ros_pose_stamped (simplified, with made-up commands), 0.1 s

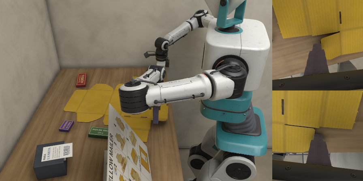R 387 -298 13, 1 -6 -100, 16 -99 6, 0. L 322 95 50, 1 -6 -100, 16 -99 6, 0. Base. Camera 110 992 804, 27 -80 -54, -95 -30 -3
right_pose: {position: {x: 0.3874, y: -0.2979, z: 0.0126}, orientation: {x: 0.996, y: 0.080, z: 0.004, w: 0.029}}
right_gripper: {position: 0.0000}
left_pose: {position: {x: 0.3218, y: 0.0954, z: 0.0503}, orientation: {x: 0.996, y: 0.082, z: 0.001, w: 0.028}}
left_gripper: {position: 0.0000}
base: {forward: 0.0000, left: 0.0000, turn_left: 0.000}

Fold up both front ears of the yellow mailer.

right_pose: {position: {x: 0.3872, y: -0.2954, z: 0.0125}, orientation: {x: 0.996, y: 0.080, z: 0.004, w: 0.025}}
left_pose: {position: {x: 0.3251, y: 0.0729, z: 0.0649}, orientation: {x: 0.990, y: 0.081, z: 0.009, w: 0.118}}
base: {forward: -0.0001, left: 0.0000, turn_left: 0.000}
